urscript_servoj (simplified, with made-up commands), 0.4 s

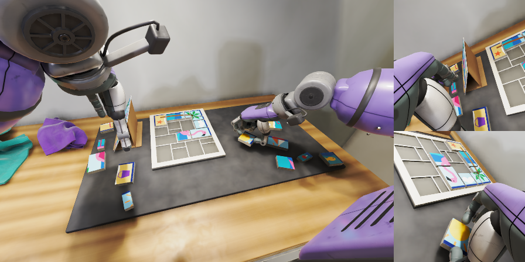R joints -43 85 70 117 86 -46 2, 456 -364 46, 1 4 -100, 93 36 2, 24, tips 17 20 107, 17 73 108, 6 44 65, -11 43 57. L joints 121 14 -63 113 57 -115 82, 484 -31 206, 0 0 -100, -100 0 0, 96, tips 15 12 123, 21 -106 124, 4 -106 125, -13 -107 122. Torso joints 313. Base. Head -28 40. Camera 191 -41 403, 67 -36 -64, -48 -88 0
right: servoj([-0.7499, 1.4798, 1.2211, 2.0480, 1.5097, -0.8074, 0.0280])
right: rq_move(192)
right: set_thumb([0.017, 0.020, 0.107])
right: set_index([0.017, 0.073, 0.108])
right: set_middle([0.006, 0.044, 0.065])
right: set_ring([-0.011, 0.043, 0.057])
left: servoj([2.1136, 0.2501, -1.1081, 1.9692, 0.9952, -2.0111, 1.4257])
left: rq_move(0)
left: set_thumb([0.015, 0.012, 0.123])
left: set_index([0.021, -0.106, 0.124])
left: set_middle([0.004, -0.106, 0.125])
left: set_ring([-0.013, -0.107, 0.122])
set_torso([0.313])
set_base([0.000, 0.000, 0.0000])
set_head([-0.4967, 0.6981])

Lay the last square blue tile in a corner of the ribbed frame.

right: servoj([-0.7566, 1.7619, 1.1753, 2.2525, 0.8955, -1.0436, 1.1902])
right: rq_move(231)
right: set_thumb([0.017, 0.025, 0.106])
right: set_index([0.017, 0.068, 0.107])
left: servoj([2.1130, 0.2511, -1.1082, 1.9696, 0.9947, -2.0100, 1.4254])
set_base([0.000, 0.000, 0.0001])
